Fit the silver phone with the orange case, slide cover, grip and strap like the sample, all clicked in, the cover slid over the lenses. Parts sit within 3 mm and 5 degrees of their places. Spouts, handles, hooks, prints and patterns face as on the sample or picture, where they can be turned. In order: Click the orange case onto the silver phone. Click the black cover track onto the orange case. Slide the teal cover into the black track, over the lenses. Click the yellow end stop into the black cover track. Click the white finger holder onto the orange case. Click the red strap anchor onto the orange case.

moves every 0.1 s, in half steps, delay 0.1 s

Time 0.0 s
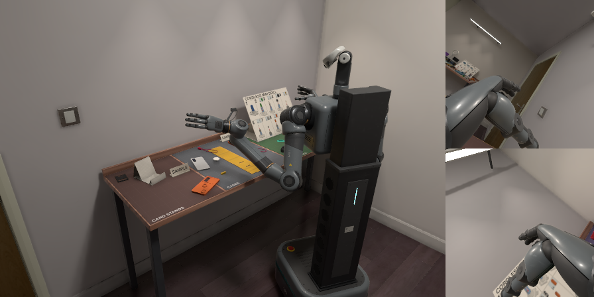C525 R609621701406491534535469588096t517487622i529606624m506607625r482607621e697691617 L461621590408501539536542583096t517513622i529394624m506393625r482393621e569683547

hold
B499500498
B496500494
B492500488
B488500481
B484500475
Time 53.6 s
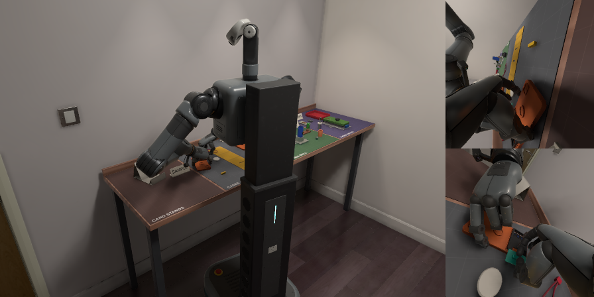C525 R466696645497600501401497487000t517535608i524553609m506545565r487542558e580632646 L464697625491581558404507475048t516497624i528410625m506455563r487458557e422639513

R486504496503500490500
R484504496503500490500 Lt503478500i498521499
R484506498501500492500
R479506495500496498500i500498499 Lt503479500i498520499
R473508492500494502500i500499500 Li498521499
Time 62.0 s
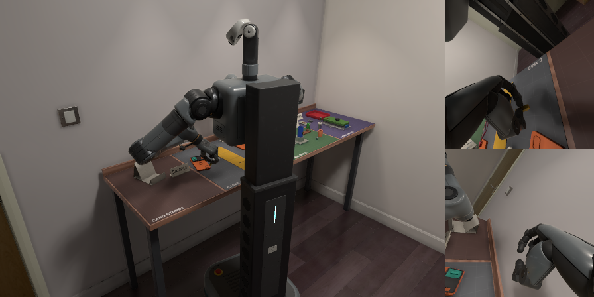C525 R465630662464593502407464495005t517531608i525561609m506544575r487540566e593612653 L477685608519593532405509531000t517464607i525446609m506456565r487459558e412633526

L453482570501452482500
L459484575496450483500
L466490578492450487500
L473498575489450492500
L479506574486450496500
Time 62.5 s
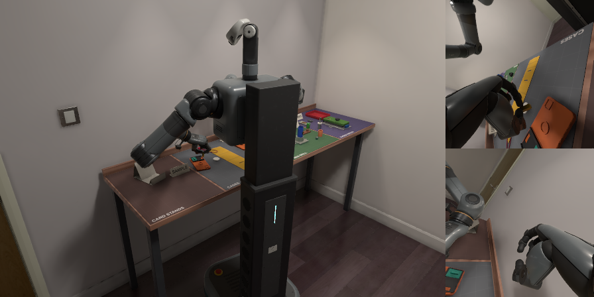C525 R465630663464593502407464495005t517531608i525561609m506544575r487540566e593612653 L466682629515592535404522485000t517464608i525446609m506456565r487459558e414636528

L482514566486452500500
L488518555487458504500
L494520540489464506500
L496516526491474507500
L498512514495484505500
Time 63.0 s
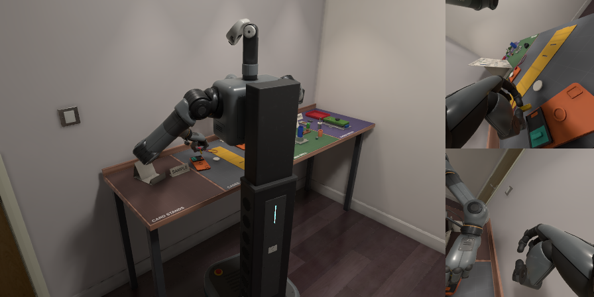C525 R465630663464593502407464495005t517531608i525561609m506544575r487540566e593612653 L462686642500596527416515448000t517464608i525446609m506456565r487459558e414637537

hold
hold
L500500500
hold
L502502502498500502500
L505514507487498504500
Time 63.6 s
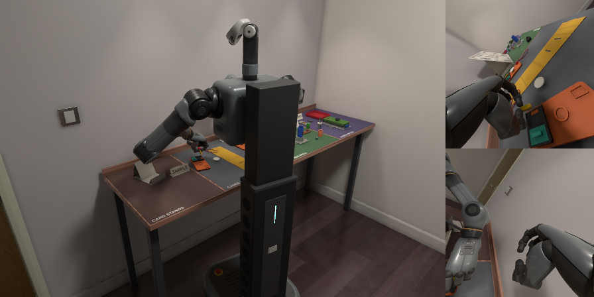C525 R465630663464593502407464495005t517531608i525561609m506544575r487540566e593612653 L462687642499596527417514447000t517464608i525446609m506456565r487459558e414637538

L506526511477498507500
L506534513474498508500
L506536513474496508500
L504530511481496505500
L503524505490498502500
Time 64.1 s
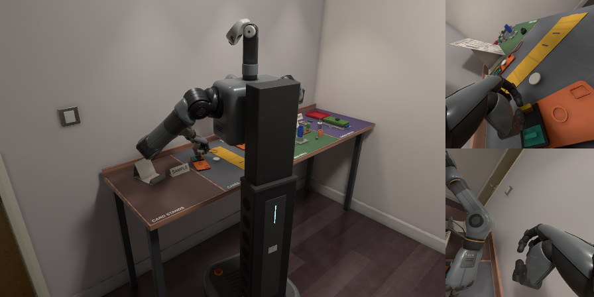C525 R465630663464593502407464495005t517531608i525561609m506544575r487540566e593612653 L463695645492599506418497443000t517464608i525446609m506456565r487459558e415637551

L502516500
L500510500
L500514498
L498516498
L498520498
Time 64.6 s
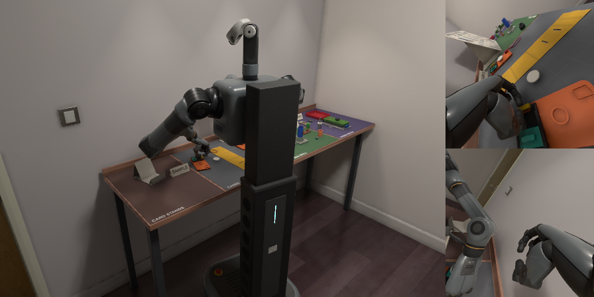C525 R465630662464593502407464495005t517531608i525561609m506544575r487540566e593612653 L463697645492600504418495443000t516465607i525446608m506456565r487459558e416638552

L499524496
L499528496
L497530495
L497530495
hold
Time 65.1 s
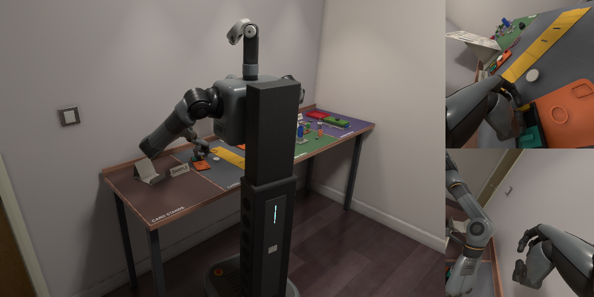C525 R465629662464593502407464495005t517531608i525561609m506544575r487540566e593612653 L463698645492600504418496443000t516467606i525447606m506456565r487459558e416638552

hold
L499520496
L498514498498502502500
L500510498
L500504500
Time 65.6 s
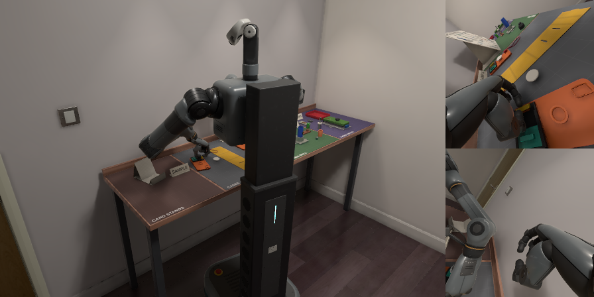C525 R465630662464593502407464495005t517531608i525561609m506544575r487540566e593612653 L463698645491600504418495443000t516467607i525447607m506456565r487459558e416638552

L500502500
L500500500
L500498500
L500498500
L500498500
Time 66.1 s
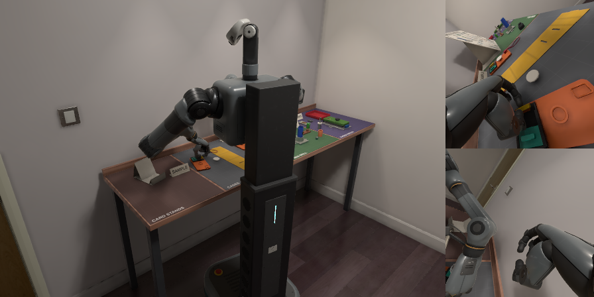C525 R465630663464593502407464495005t517531608i525561609m506544575r487540566e593612653 L463697645491600503418495443000t517465608i525446609m506456565r487459558e416638552

hold
hold
L500500500497504504500
L498502500497506508500
L498502500497504508500
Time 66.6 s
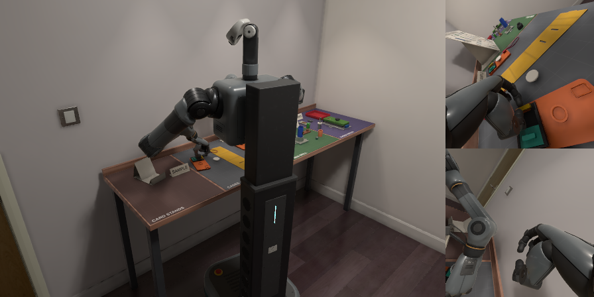C525 R465630663464593502407464495005t517531608i525561609m506544575r487540566e593612653 L463697645488599502416491446000t517465608i525446609m506456565r487459558e415637553

L498504500497502506500
L500506500
L500508498
L498512498
L498518498
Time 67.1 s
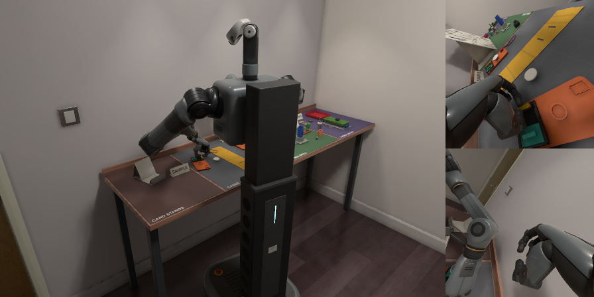C525 R465630662464593502407464495005t517531608i525561609m506544575r487540566e593612653 L463698645486599502416489446000t517465607i525446608m506456565r487459558e415637554

L496522497
L497524495
hold
hold
hold
L498512498t501498500i500502499
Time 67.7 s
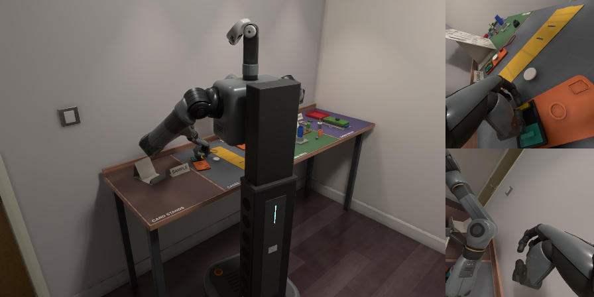C525 R465630662464593502407464495005t517531608i525561609m506544575r487540566e593612653 L463698645486599502416490446000t516465606i525445608m506456565r487459558e416637554

L500504500t500500501i500501500
L500500500t500501500i500499500
L500496500t500502500i500498500
L500490500t500503500i500497500
L500482500t500504500i500496500m500500501
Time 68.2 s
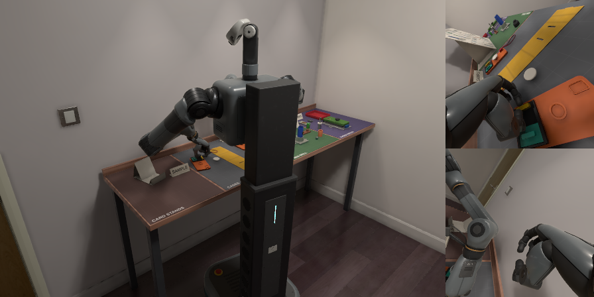C525 R465630663464593502407464495005t517531608i525561609m506544575r487540566e593612653 L463697645486599501416489446001t516467606i525443608m506456565r487459558e415636554

L500476500t500503501i500494500m500501505r500501504
L502472500502502500500t501501501m500500506r500501505
L511474496511504496500t501506502i501492501m500500506r500501506
L522480489520508491500t501511502i501488501m500500505r500500505
L545480484526516488500t500515501i501485500m500500504
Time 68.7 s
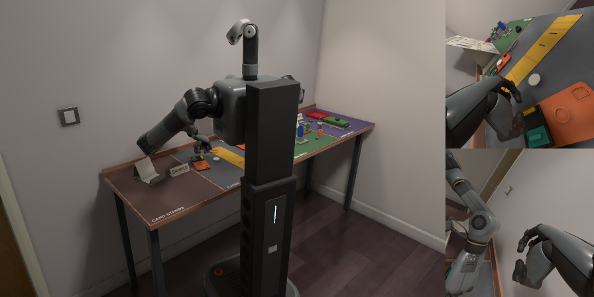C525 R465630663464593502407464495005t517531608i525561609m506544575r487540566e593612653 L465691644489599509414496449013t517474608i526433609m506456572r487460564e414636551

L565478481528522486500r500500502
L571486482520526489500
L567496486511526494500
L548504489505520497500
L527508492500514498500
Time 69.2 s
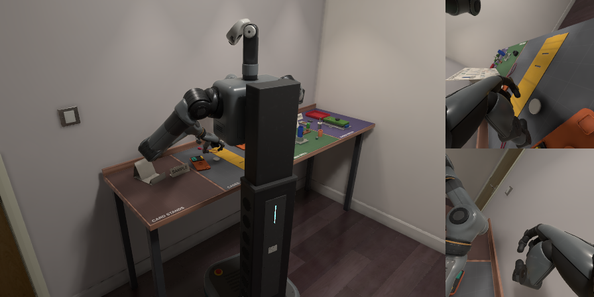C525 R465630663464593502407464495005t517531608i525561609m506544575r487540566e593612653 L482688641502597526406510469029t517485608i527422609m506456575r487460566e417640547

L509506493
L503502496
hold
hold
L501514504488502502500
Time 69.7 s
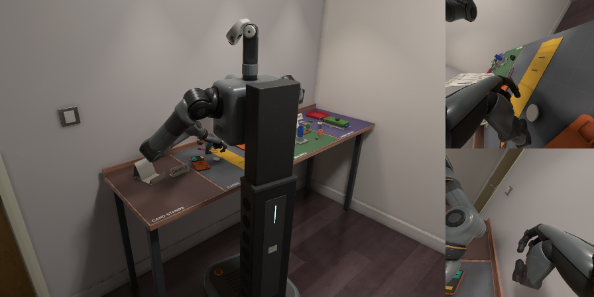C525 R465630663464593502407464495005t517531608i525561609m506544575r487540566e593612653 L484689640503597524405510471029t517485608i527422609m506456575r487460566e417640548

L503526507475502502500
L505534507469502503500
L505534505471502504500
L504530503479502503500
L502522500488502502500t501497500i500503500
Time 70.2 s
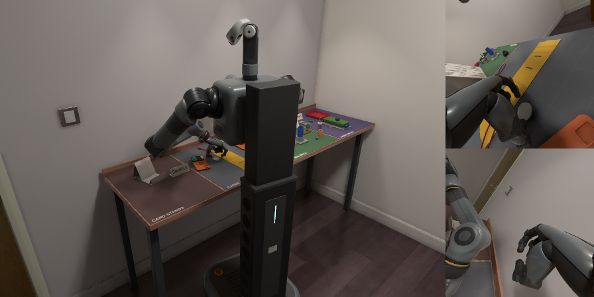C525 R465630663464593502407464495005t517531608i525561609m506544575r487540566e593612653 L485698640500600501404500472029t517485608i527422609m506456575r487460566e421641559

L502514500t500492500i499508500
L500508500t500488500i499512500
L500504500t500495500i500501500
Lt500499499i500501499m500500499r500500499
Lt501499499i500501499m500500497r500500497
